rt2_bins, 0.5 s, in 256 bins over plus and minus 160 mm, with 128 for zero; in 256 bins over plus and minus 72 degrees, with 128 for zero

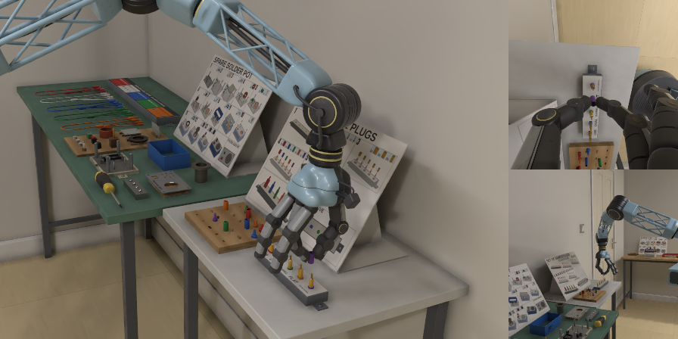R 785 -189 99, -7 -1 -100, -98 -20 7, 6, tips 0 -16 176, 30 95 176, 0 14 178, -30 94 176. Camera 367 -1214 676, 26 90 -36, 96 -27 3

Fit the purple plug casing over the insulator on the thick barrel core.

0 128 125 127 128 129 128 255 128 128 128 128 128 128 128 128 128 128 128 128
